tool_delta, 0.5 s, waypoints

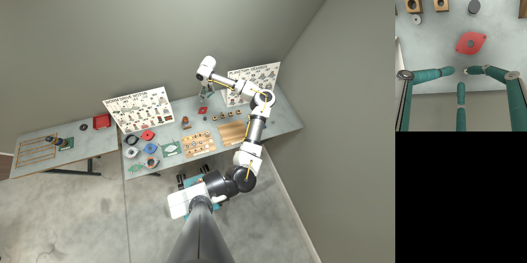R 59 869 633, 0 100 0, -96 0 29, 26, tips 0 -20 200, 17 9 200, -17 10 200. Base. Camera 1012, 0 93 36, 100 0 0

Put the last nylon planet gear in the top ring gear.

R469537594497497515501t500499500i501501500m500500500 B500500500
